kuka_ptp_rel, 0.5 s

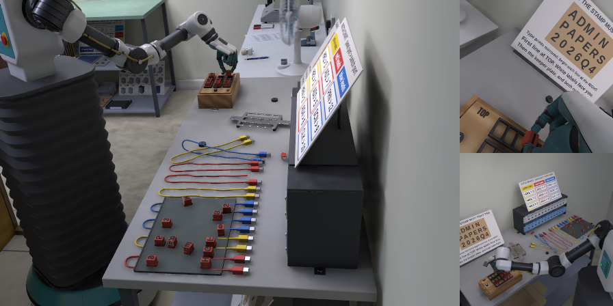R joints 44 -3 60 -31 -82 53, 632 -285 951, -1 2 -100, 60 -80 -2, 7, tips 15 31 124, 15 61 125, 7 45 62, -10 43 56, -22 42 51. Torso joints 403. Base. Camera -625 -1615 1570, 60 64 -48, 71 -70 -7

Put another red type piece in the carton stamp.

PTP_REL {A1 -0.74, A2 0.02, A3 -1.09, A4 -0.15, A5 1.61, A6 0.92}
GRIP(0.0)
